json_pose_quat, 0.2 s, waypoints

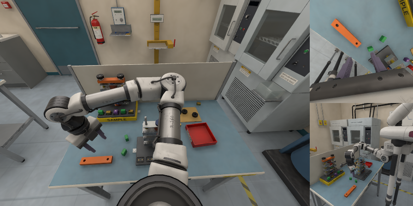R 468 279 172, 3 -16 -99, 93 -36 8, 54. Base. Camera 252 8 645, 72 7 -69, 9 -100 0
{"arm": {"position": [0.468, 0.279, 0.172], "rotation": [0.075, 0.825, 0.560, -0.034], "gripper": 0.054}, "base": [0.000, 0.000, 0.000]}

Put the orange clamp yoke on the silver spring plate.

{"arm": {"position": [0.453, 0.312, 0.153], "rotation": [0.078, 0.722, 0.686, -0.051]}}
